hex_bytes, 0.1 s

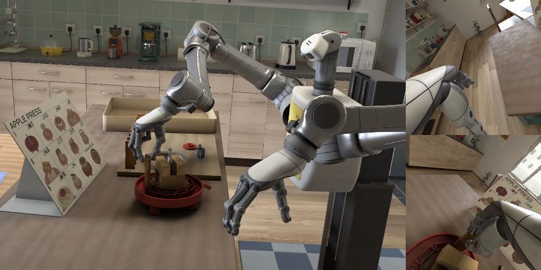R -135 466 1214, -2 100 -2, -95 -2 -33, 16, tips 16 34 134, 25 67 136, 7 67 135, -11 46 61. L 130 414 771, 0 100 0, 92 0 38, 104, tips 9 10 133, 25 -112 135, 7 -113 135, -11 -113 131. Camera 625, 2 31 95, 100 -6 0

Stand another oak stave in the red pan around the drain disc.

7FE8037CA800800800D678008008007FA7FD7F38008008008007F3817800800800800800800000800800800800800800800800800800800800
